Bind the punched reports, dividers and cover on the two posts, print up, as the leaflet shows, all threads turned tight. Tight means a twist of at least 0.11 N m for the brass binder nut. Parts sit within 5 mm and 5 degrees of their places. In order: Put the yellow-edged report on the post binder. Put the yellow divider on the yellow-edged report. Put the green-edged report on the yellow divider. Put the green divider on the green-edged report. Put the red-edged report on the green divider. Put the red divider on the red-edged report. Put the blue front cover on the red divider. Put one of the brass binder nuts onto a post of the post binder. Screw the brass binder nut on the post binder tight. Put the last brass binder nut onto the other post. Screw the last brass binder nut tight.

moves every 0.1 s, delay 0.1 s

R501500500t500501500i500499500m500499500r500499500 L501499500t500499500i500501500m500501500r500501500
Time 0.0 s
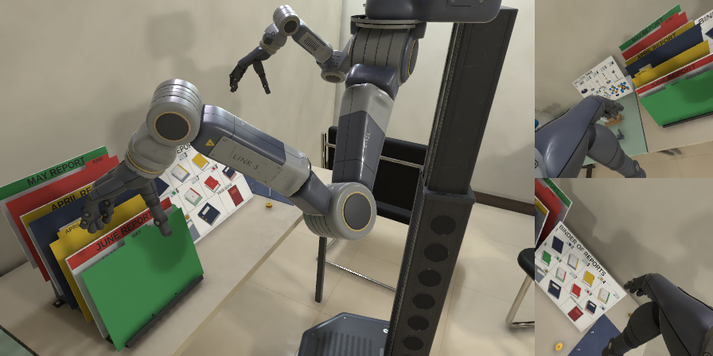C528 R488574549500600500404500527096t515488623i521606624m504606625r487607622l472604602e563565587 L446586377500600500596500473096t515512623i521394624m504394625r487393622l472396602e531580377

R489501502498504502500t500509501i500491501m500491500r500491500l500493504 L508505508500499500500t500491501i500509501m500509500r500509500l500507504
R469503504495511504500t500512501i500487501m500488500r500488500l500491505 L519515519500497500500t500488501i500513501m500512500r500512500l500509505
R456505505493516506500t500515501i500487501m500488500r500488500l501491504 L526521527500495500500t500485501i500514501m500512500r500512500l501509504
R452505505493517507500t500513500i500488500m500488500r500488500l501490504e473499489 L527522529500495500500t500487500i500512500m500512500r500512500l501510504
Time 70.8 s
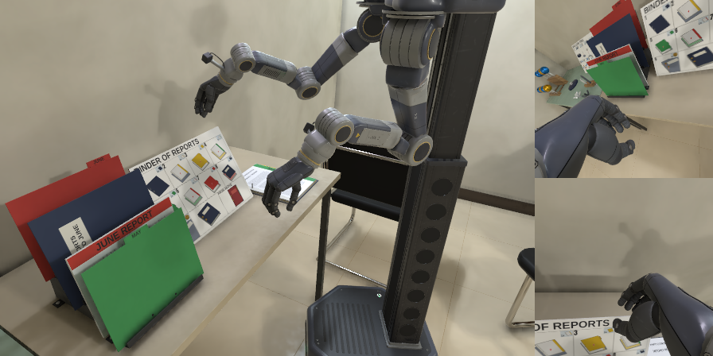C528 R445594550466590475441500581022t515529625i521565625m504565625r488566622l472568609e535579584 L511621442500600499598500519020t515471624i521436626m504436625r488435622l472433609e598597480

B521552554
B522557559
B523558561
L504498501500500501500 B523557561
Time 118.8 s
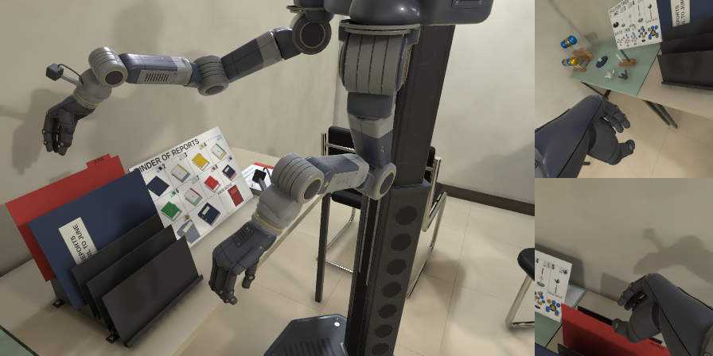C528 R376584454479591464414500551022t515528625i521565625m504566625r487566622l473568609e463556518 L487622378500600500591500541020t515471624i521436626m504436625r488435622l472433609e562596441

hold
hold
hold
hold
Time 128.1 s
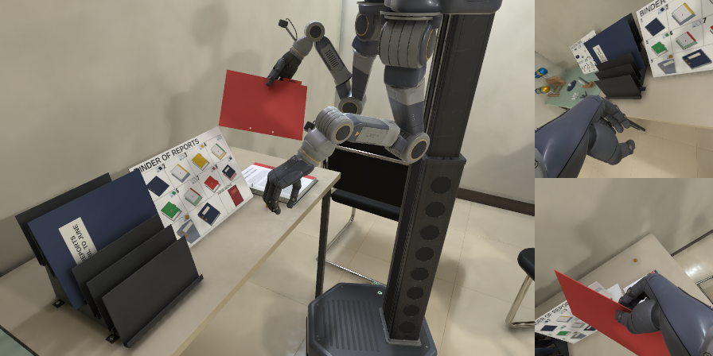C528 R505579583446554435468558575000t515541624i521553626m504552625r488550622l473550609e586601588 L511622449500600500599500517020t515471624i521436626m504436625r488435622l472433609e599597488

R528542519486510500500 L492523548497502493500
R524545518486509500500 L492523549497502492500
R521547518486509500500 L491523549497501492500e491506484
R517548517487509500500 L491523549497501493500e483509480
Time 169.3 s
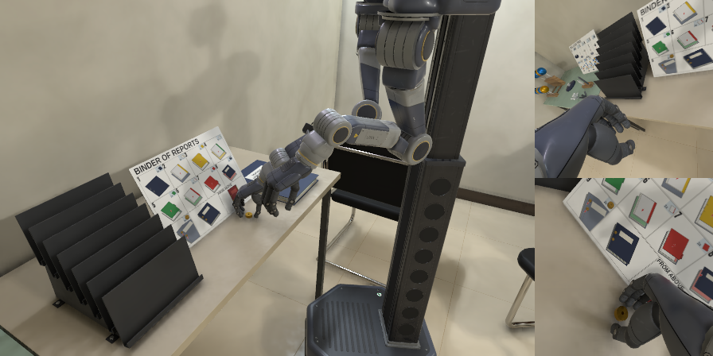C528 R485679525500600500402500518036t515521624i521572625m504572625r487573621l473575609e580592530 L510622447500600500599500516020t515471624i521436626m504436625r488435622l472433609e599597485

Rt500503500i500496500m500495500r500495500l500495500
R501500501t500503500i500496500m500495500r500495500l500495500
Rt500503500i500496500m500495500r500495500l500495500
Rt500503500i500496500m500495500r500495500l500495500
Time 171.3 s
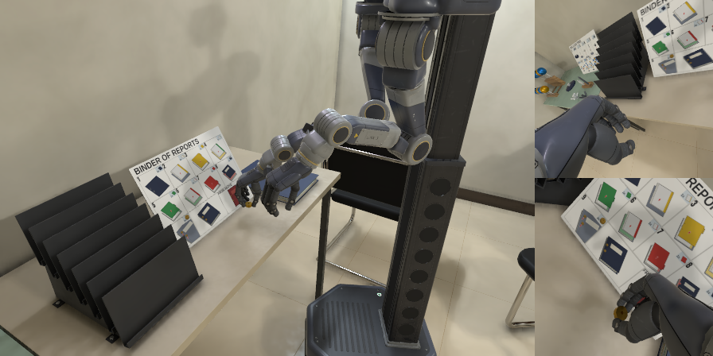C528 R485667525500600500402500518018t515529624i521562625m503560626r487556621l472558609e585592528 L510622447500600500599500516020t515471624i521436626m504436625r488435622l472433609e599597485

R501499501i499495498e500502504
Re501505509
Re501507512
R503498500500501500500
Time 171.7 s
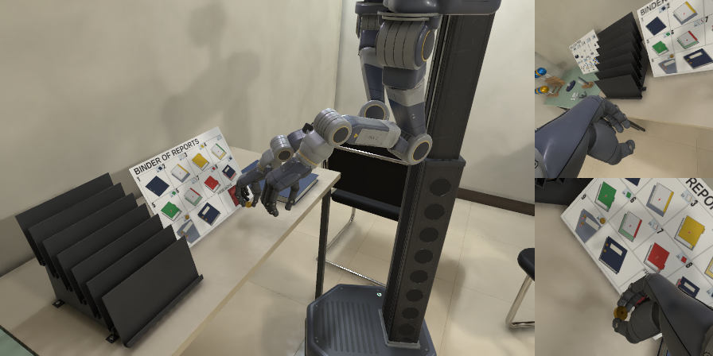C528 R485667525500600500402500518017t516529624i521562625m504560626r487556621l472558609e585593530 L510622447500600500599500516020t515471624i521436626m504436625r488435622l472433609e599596485

R520489499500503500500t500510497
R537479497500504500500i500494498
R544475502500506501500
R542475509500507500500
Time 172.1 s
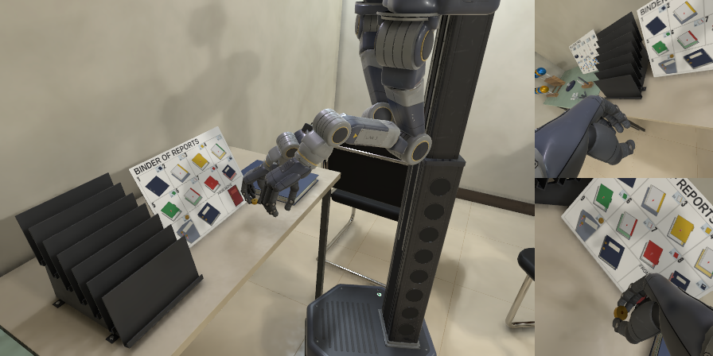C528 R493663524500600500402500521017t516529624i521562625m504560626r487556621l472558609e594595535 L510622447500600500599500516020t515471624i521436626m504436625r488435622l472433609e599596485

R534479518500508499500
R525484526500509499500
R513490535500509499500
R501495541500508499500
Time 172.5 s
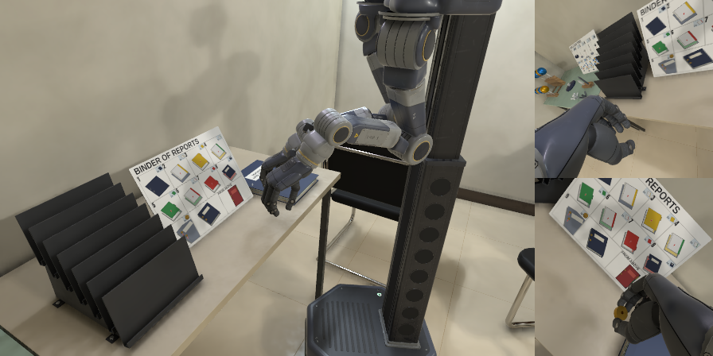C528 R507654532499600500405499533017t515529624i521562625m504560625r487556621l472558609e608596542 L510622447500600500599500516020t515471624i521436626m504436625r488435622l472433609e599597485

R490501544501508500500e489509517
R482506544501507500500
R477509541500505500500
R476509537500504500500
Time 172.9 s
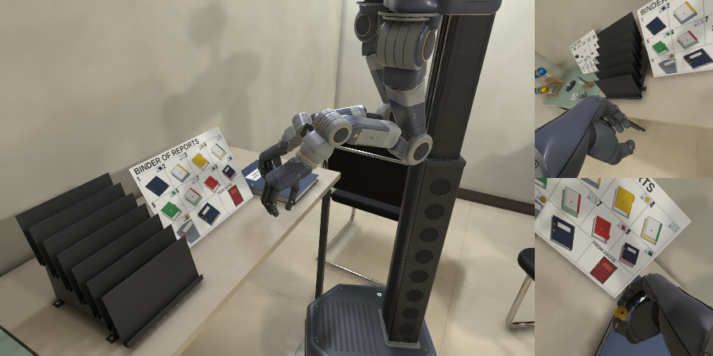C528 R502654550500600500410499543017t515529624i521562625m504560625r487556621l472558609e605599549 L510622447500600500599500516020t515471624i521436626m504436625r488435622l472433609e599597485

R478509530500504500500
R483509525500503500500e472505570
R485508524500502500500e473498562
R482506522500502500500
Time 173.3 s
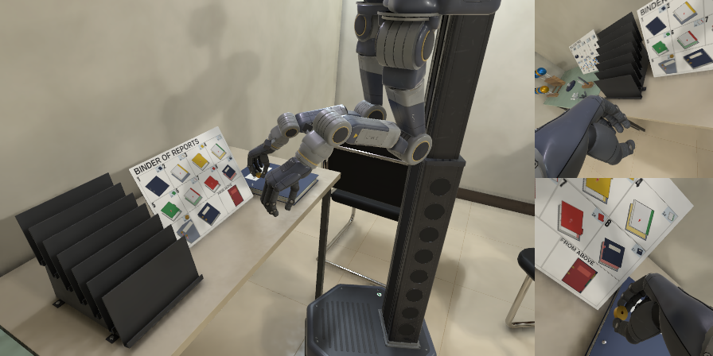C528 R493659563500600501413500549017t515529624i521562625m504560625r487556621l472558609e592603572 L510622447500600500599500516020t515471624i521436626m504436625r488435622l472433609e599597485

R484505518500502500500
R491502509
hold
hold
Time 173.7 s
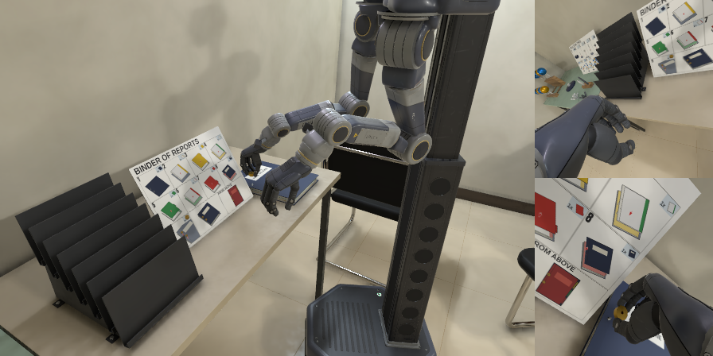C528 R486661571500600500414500551017t515529624i521562625m504560625r487556621l472558609e582601585 L510622447500600500599500516020t515471624i521436626m504436625r488435622l472433609e599596485

hold
hold
R502506501
R503513501
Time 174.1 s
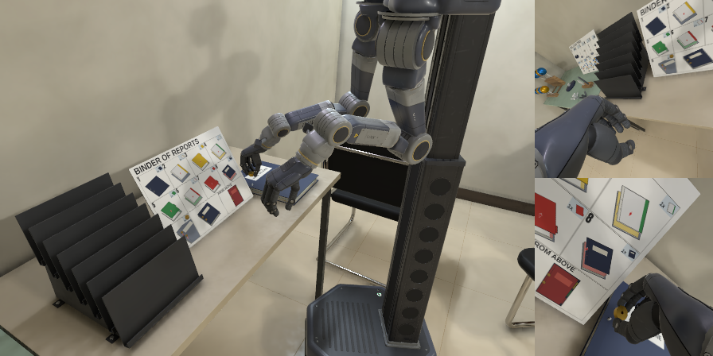C528 R486661570500600500414500550017t515529624i521562625m504560625r487556621l472558609e583601585 L510622447500600500599500516020t515471624i521436626m504436625r488435622l472433609e599596485

R503514501
R502512501
R502510500
R501508500
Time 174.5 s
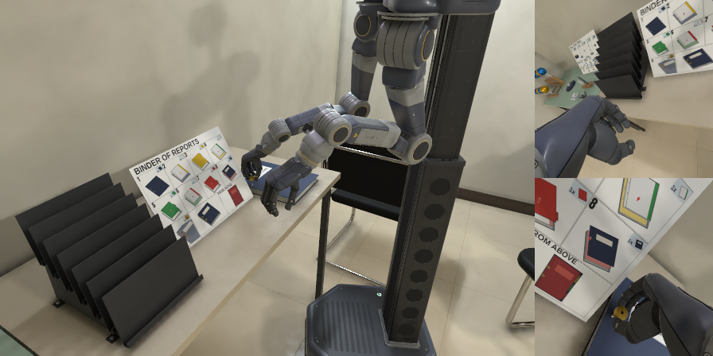C528 R487667571500600500414500550017t515529624i521562625m504560625r487556621l472558609e583601584 L510622447500600500599500516020t515471624i521436626m504436625r488435622l472433609e599596485

R501507500
R501506500
R501504500
hold
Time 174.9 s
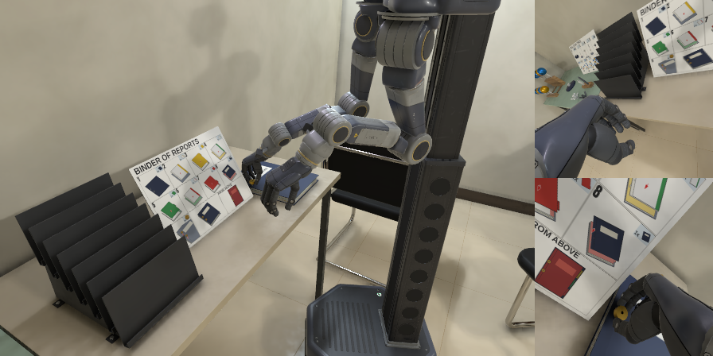C528 R487671571500600500414500550017t515529624i521562625m504560625r487556621l472558609e582601584 L510622447500600500599500516020t515471624i521436626m504436625r488435622l472433609e599596485

hold
hold
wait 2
R501499499
hold
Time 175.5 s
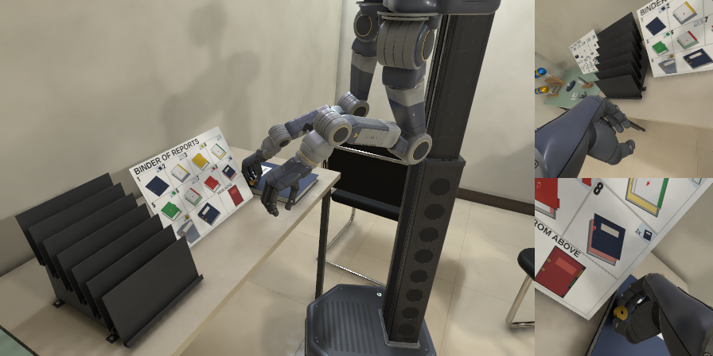C528 R487671571500600500414500550017t515529624i521562625m504560625r487556621l472558609e582601584 L510622447500600500599500516020t515471624i521436626m504436625r488435622l472433609e599596485

hold
R501500499t501512497i500493498m500494497
R501502499500501500500t502515496i500491498
R501501500500506500500
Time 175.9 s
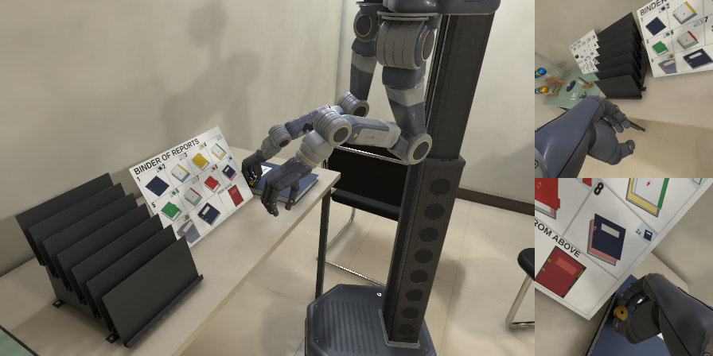C528 R487671571500600500414500551017t515529624i521562625m504560625r487556621l472558609e582601584 L510622447500600500599500516020t515471624i521436626m504436625r488435622l472433609e599596485

R501500500500513500500m501494498
R502501500500525500500t502515496i499491497
R501501500500536500500
R501501500500545500500e450489497
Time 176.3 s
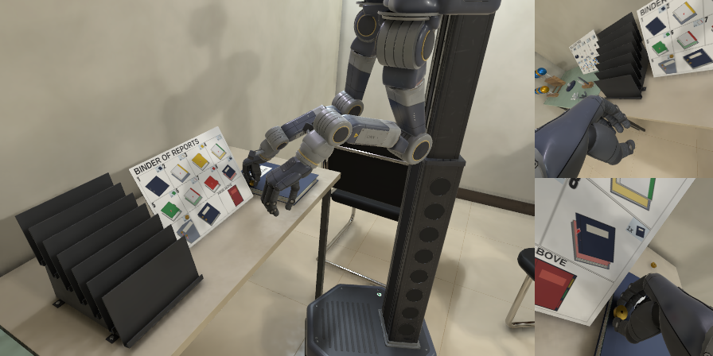C528 R487671571500600500431500573016t516530624i521562625m504560625r487556621l472558609e577600584 L510622447500600500599500516020t515471624i521436626m504436625r488435622l472433609e599596485

R501500500500549500500
R501500499500533500500
R501500499500513499500
hold
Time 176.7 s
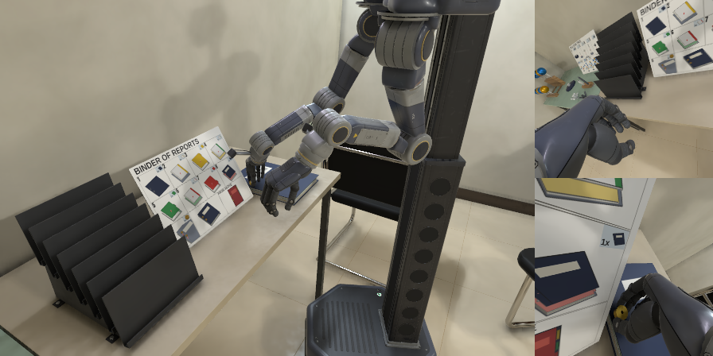C528 R487671571500600501480499598016t515530624i521562625m504560625r487556621l472558609e558595580 L510622447500600500599500516020t515471624i521436626m504436625r488435622l472433609e599597485

hold
R505500503
R509500505t502519494i499488496m500492497
R512500507t501521493
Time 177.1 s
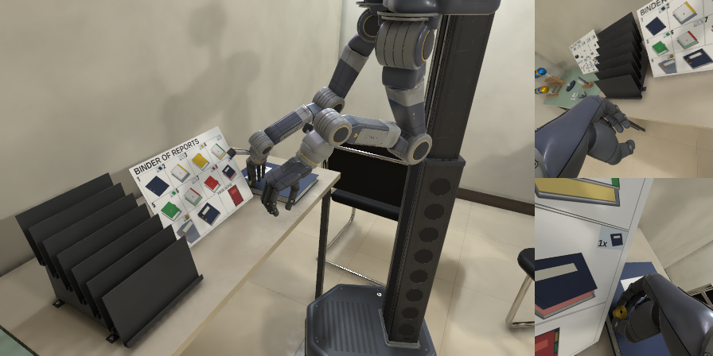C528 R487671571500600500480500598016t518530624i521562625m505559625r487556621l472558609e558595580 L510622447500600500599500516020t515471624i521436626m504436625r488435622l472433609e599596485

R513500509t499522493i499487496r500499500l500499500
R513500510
R513500509
R512500509
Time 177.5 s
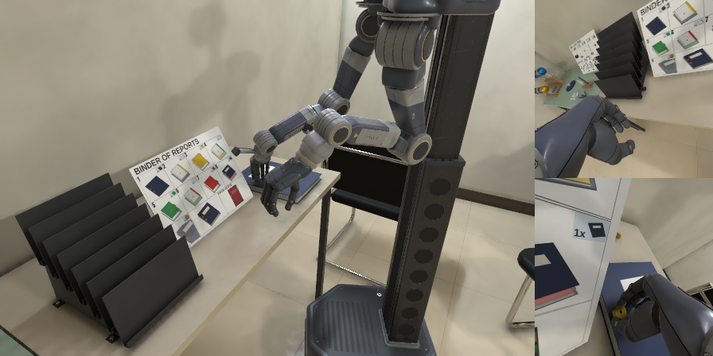C528 R491671574500600500480500598015t518530624i521562625m504558625r487555621l472557609e564597582 L510622447500600500599500516020t515471624i521436626m504436625r488435622l472433609e599596485

R511500508
hold
R504500503t498522492i499486495
R503500502
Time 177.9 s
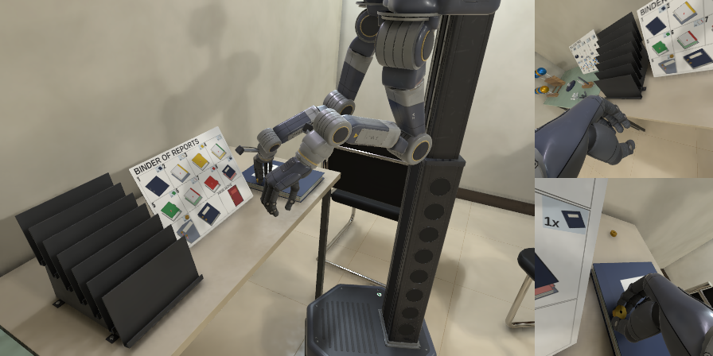C528 R494671576500600500480500598015t518530624i521562625m504558625r487555621l472557609e568599582 L510622447500600500599500516020t515471624i521436626m504436625r488435622l472433609e599596485

hold
Rt498516495i499490497m500496498
R500500500500498500500t499505499i500496499m500498499
R497499498500496500500t500499500i500501500m500501500r500501500l500501500
R497499497500495500500t500498500i500502500m500502500r500503500l500503500
R498500498500492500500t501497500i500503500m500503500r500504500l500504500
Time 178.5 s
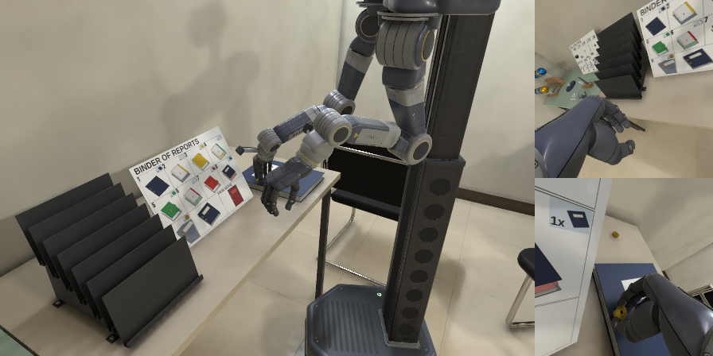C528 R494671576501600500477500597019t517529624i521564626m504560625r487556621l472558609e568599582 L510622447500600500599500516020t515471624i521436626m504436625r488435622l472433609e599596485

R499500499500476500500t501496500i500503500m500503500r500505500l500505500
R501500499500460500500t499495500i500506500m501509500r500512500l500511500
R502499498500458501500t498497500i500503500m501509499r500510500l500511500
R502498498500463501500t498499500r500508500
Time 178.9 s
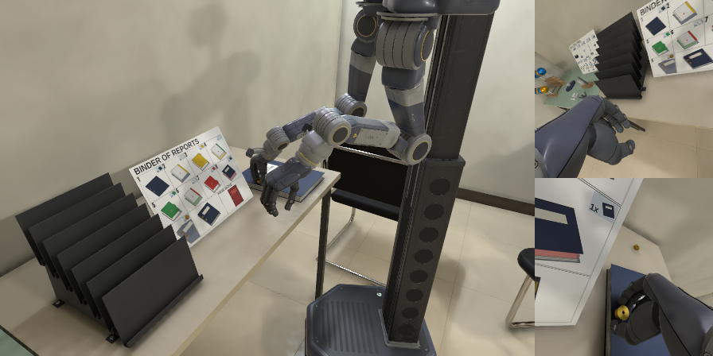C528 R493672576501600500439501579029t517524624i521569626m504567625r487565621l472567609e579601581 L510622447500600500599500516020t515471624i521436626m504436625r488435622l472433609e599597485

R501499499500466501500m500501500
R500499500500468501500t499500500
R501499500500469501500
R501500501501470500500
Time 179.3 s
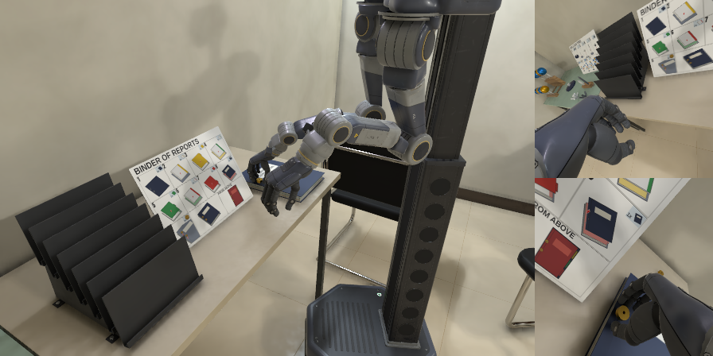C528 R493671575501600499406501535032t516523624i521570626m504570625r487571621l472572609e594603565 L510622447500600500599500516020t515471624i521436626m504436625r488435622l472433609e599597485

R502500501501470500500
R502500501500468500500
R502499500500467501500
R501499500500466501500
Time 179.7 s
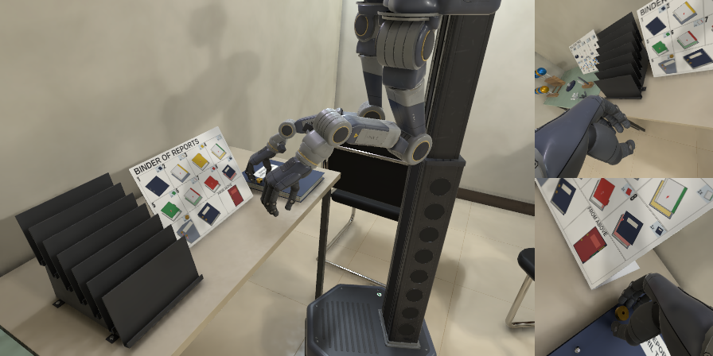C528 R494671576501600500400501495032t515523624i521569626m504570625r487571621l472572609e594603565 L510622447500600500599500516020t515471624i521436626m504436625r488435622l472433609e599597485

R501499500500459500500
R502500500500451500500
R502500500500447500500
R502499500499446500500
